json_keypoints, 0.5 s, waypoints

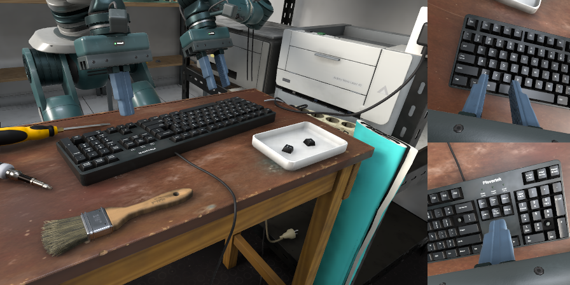R 459 -141 73, 30 0 -96, -2 -100 0, 0. L 426 105 70, 53 -1 -85, -3 -100 -1, 30. Base. Camera 921 -359 289, -64 60 -49, 65 75 7
{"right": {"points": [423.2, -140.3, 187.9, 458.8, -130.9, 73.2, 458.5, -150.9, 73.2]}, "left": {"points": [362.6, 106.1, 171.6, 425.1, 80.3, 69.4, 426.7, 130.3, 69.9]}, "base": [0.0, 0.0, 0.000]}

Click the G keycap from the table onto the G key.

{"right": {"points": [407.5, -152.6, 232.3, 437.1, -117.2, 115.9, 435.9, -189.0, 115.9]}, "left": {"points": [351.2, 117.0, 221.2, 402.9, 71.2, 113.3, 405.8, 161.1, 114.0]}}
